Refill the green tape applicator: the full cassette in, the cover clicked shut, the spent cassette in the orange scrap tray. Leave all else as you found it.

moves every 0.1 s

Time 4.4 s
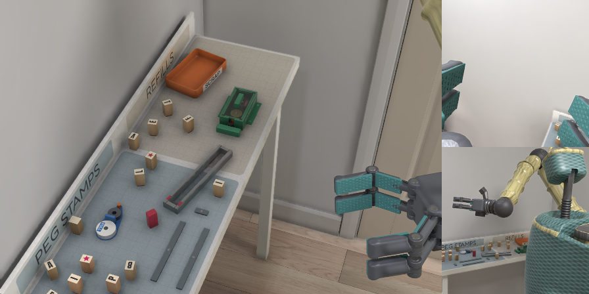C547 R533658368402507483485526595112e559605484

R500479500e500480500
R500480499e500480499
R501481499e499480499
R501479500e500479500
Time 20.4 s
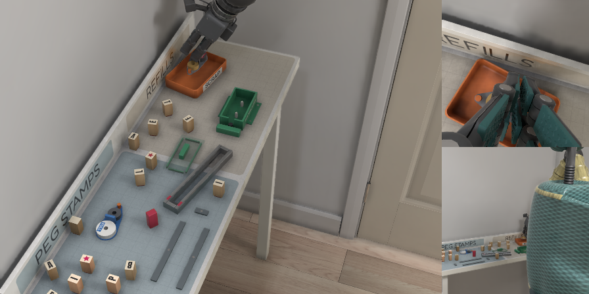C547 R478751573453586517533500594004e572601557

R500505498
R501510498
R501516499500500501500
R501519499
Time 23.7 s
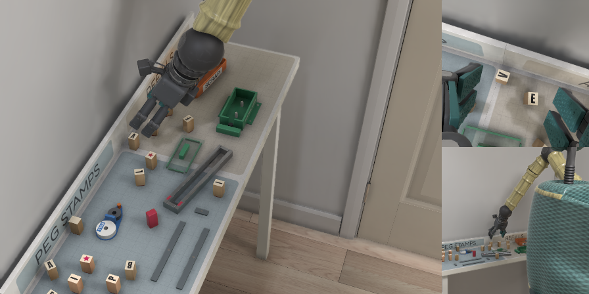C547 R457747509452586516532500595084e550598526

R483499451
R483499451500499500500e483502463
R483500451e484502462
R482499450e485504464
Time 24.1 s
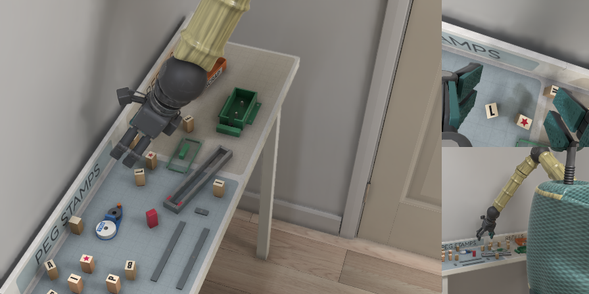C547 R450747487452586516531499595084e542599510

R483499450e486505466
R483500451e487507467
R484500454e488508470
R485500458499499501500e490508474
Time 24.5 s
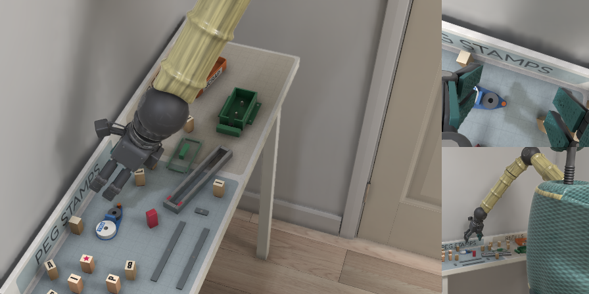C547 R442747466452586516531500595084e536602495

R488503466
R492507475
R495508486
R498508494
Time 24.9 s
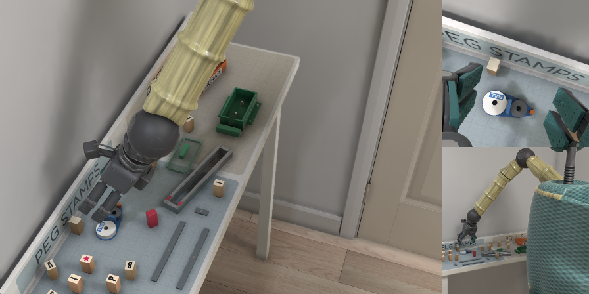C547 R439750457451586515530500595084e533606488

hold
R500501500
hold
hold
R501505501501500500460
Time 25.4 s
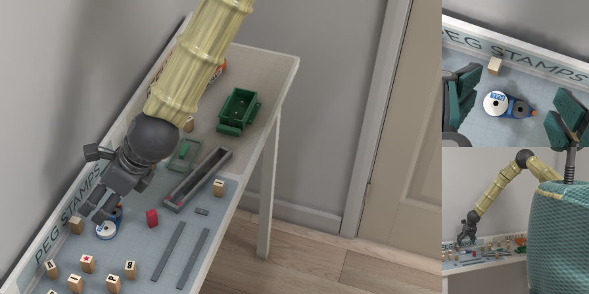C547 R439751457451586515530501595084e532608488

R501512501501499500460
R501519501500499499460
R501522501500499499460
R501518501500500500472
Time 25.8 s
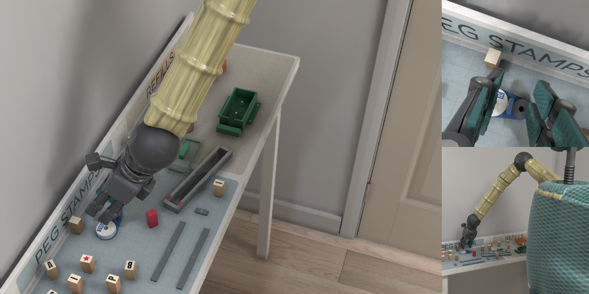C547 R439759457452586515529499596029e530613487

R500511500
hold
hold
hold
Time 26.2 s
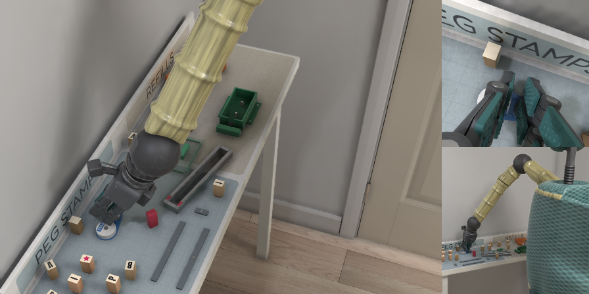C547 R439761457451586515529500596015e529615487

R501500500500500500485
hold
hold
hold
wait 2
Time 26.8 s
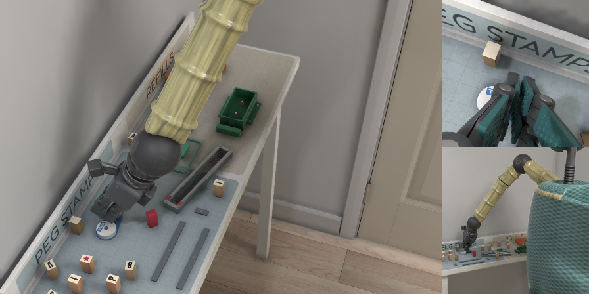C547 R440762457451586515529500596004e529615487

R500494500
R500486500e505489499
R503475503500498500500e510479503
R507469507500494500500e514473511
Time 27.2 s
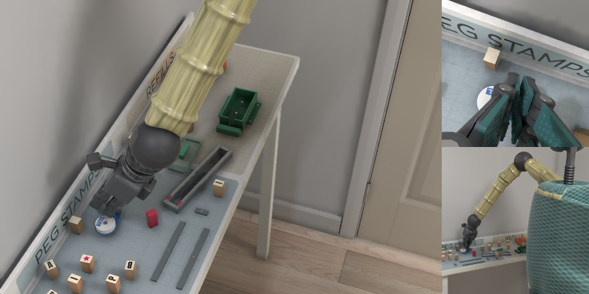C547 R440756458451586515528500596004e531610487

R512473514500489500500
R516484520500484500500
R515492519500482500500
R513496516500481499500
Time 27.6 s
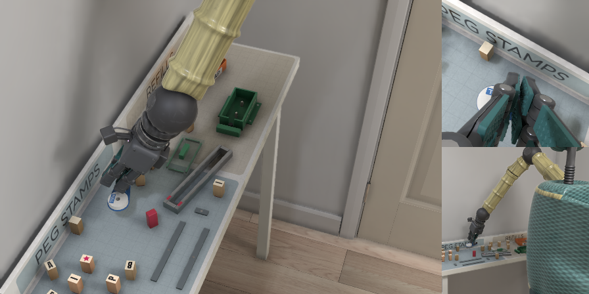C547 R446747465449586504507500600004e538601499

R512499514500481499500
R512499514500481500500
R513500514500481500500
R513501514499482500500
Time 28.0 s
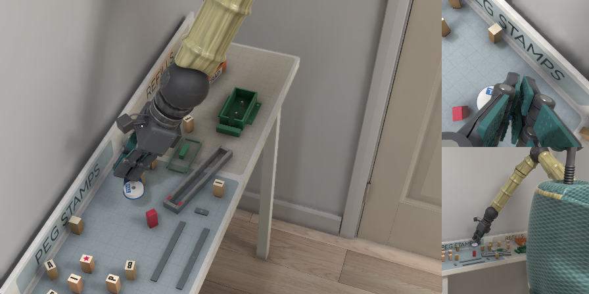C547 R451747471450586489477499597004e542599510

R512500514500482500500
R512499513500481500500
R513499513500481499500
R513500514500482499500
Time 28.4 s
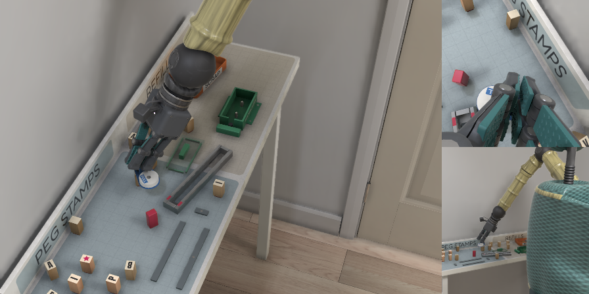C547 R457747478455586475451500587004e546597516

R513500514500482500500
R513500514500481500500
R513500515500481500500
R513500514500481500500
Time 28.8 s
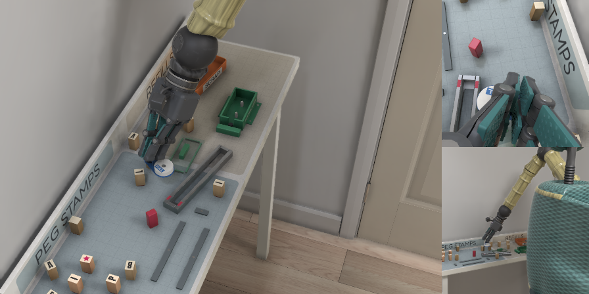C547 R462747484464586463428500570004e548596520

R513500514500482500500
R513500514500482500500
R514500514500481499500
R513500514500481499500
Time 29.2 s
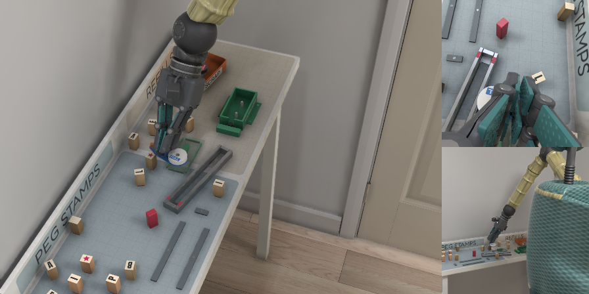C547 R468747491476586455412500547004e549597523

R513500515501482500500
R514500514501482500500
R514499515500481500500
R513500515500481500500
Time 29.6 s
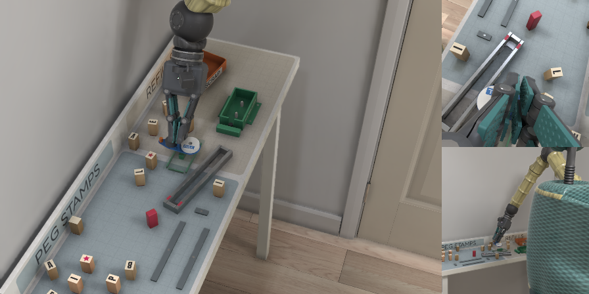C547 R474747497490586450402500520004e550598526

R513501515500482500500
R514500515500482499500
R514499515500481499500
R513500515501481500500
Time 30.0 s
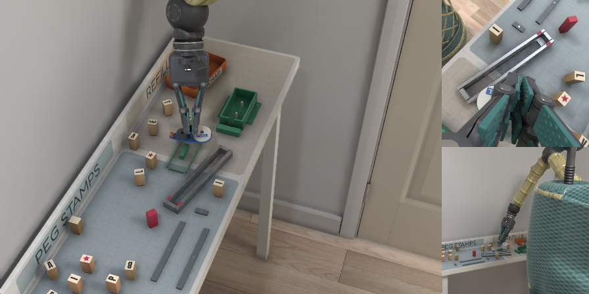C547 R480747504505586449400500492004e550601529

R514500516501481500500e501505507
R514500516500481500500e501505507
R514499516500482500500e500504504
R514500515500482499500
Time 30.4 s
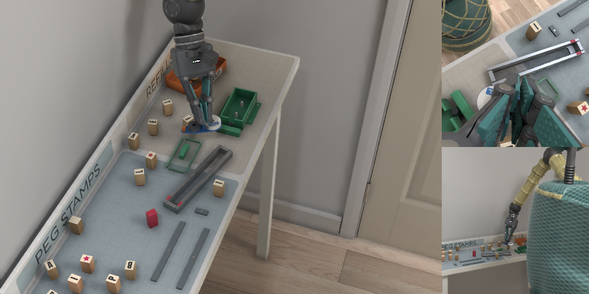C547 R486747512518586452407500464004e551602532

R513500515500481499500
R513500516500481500500
R514500516501481500500
R514500516501481500500
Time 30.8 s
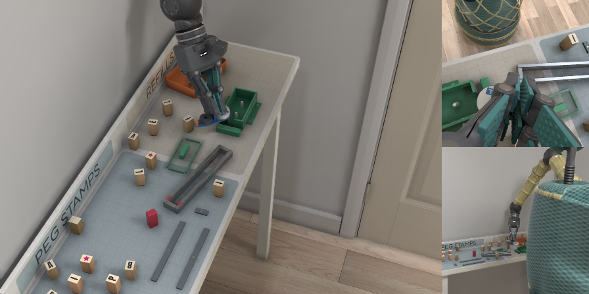C547 R492747519531586460421500439004e550604532

R513499516500481500500
R513499516500482500500
R513500517501482500500
R514500518501481500500
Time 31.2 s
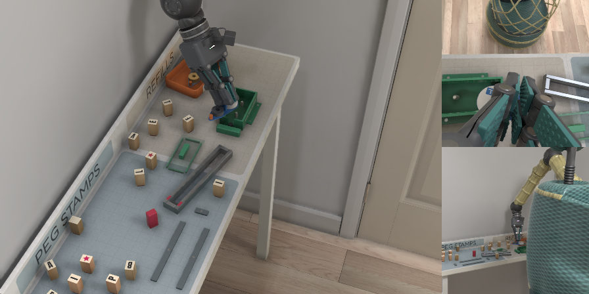C547 R498747527541586470441500419004e550604533

R515501519500482499500
R516502521500484499500
R516507521501487500500
R514511518501491500500
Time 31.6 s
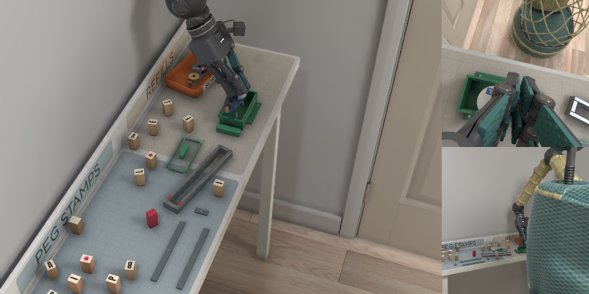C547 R505748536547586481463500407004e551604534

R509511510500495500500
R503509504
R501505501
hold
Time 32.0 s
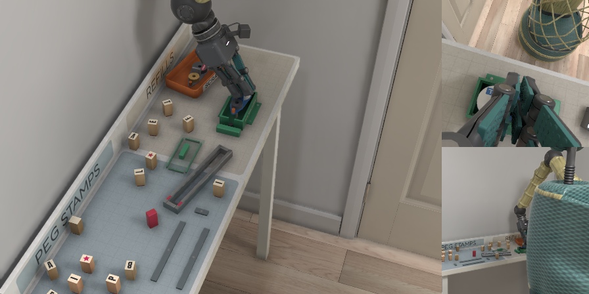C547 R507753539548586483467500406004e550606535

R500499499
hold
R500500499
R500504499
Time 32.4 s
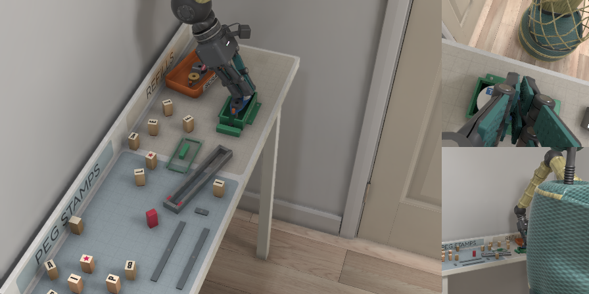C547 R507753539548586483467500406004e550606535

R500509499
R500511500
R500511500
R500510499
